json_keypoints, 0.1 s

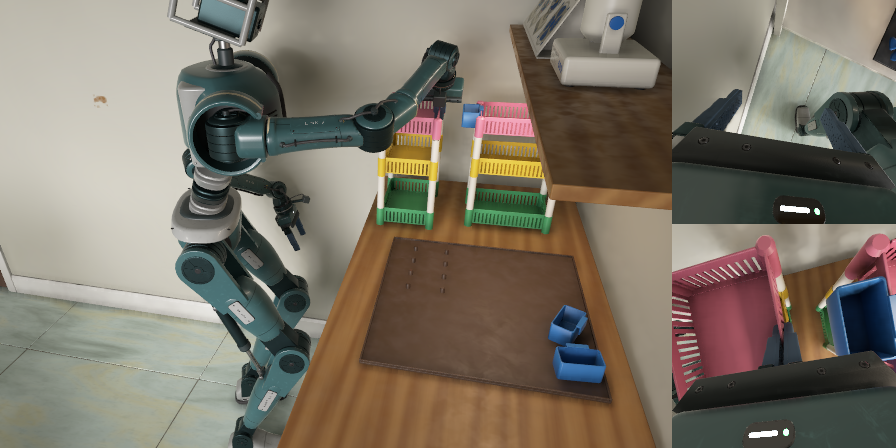R 581 74 1096, 14 49 -86, 96 -29 -1, 3. L 167 331 560, 35 -11 -93, -17 -98 6, 110. Base. Camera 223 -1310 1554, 4 87 -50, 100 -6 -2
{"right": {"points": [564.5, 15.2, 1199.7, 570.0, 76.9, 1096.3, 591.7, 70.4, 1096.1]}, "left": {"points": [124.6, 344.8, 671.3, 155.8, 267.3, 563.4, 177.7, 395.3, 556.2]}, "base": [0.0, 0.0, 0.000]}

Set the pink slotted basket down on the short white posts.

{"right": {"points": [564.9, 15.0, 1193.7, 571.3, 76.4, 1090.3, 590.5, 70.7, 1090.0]}, "left": {"points": [124.6, 344.8, 671.3, 155.8, 267.4, 563.4, 177.7, 395.3, 556.2]}, "base": [0.1, 0.0, 0.000]}
